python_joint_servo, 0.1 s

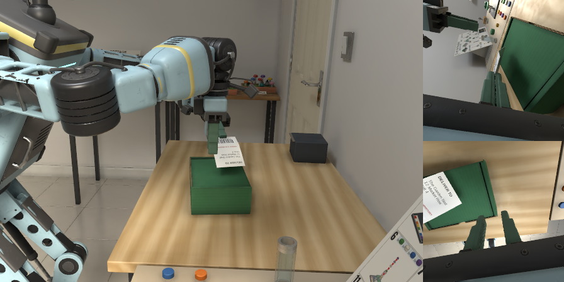R joints 112 37 -74 88 86 -103 47, 562 -223 176, -1 0 -100, 4 -100 0, 28. L joints 107 29 -98 83 -13 22 0, 597 -39 146, 19 -95 -26, -4 26 -97, 0. Torso joints 402. Base. Camera 527 -1039 437, 4 96 -29, 100 -3 2
right.servo_j([1.960, 0.654, -1.297, 1.535, 1.499, -1.799, 0.828])
right.gripper.move(0.028)
left.servo_j([1.873, 0.505, -1.718, 1.451, -0.227, 0.386, -0.005])
left.gripper.move(0.000)
torso.move(0.402)
base.move(0.000, 0.000, 0.000)

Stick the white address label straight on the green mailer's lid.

right.servo_j([1.960, 0.653, -1.297, 1.535, 1.499, -1.799, 0.830])
left.servo_j([1.859, 0.410, -1.706, 1.357, -0.240, 0.517, -0.027])
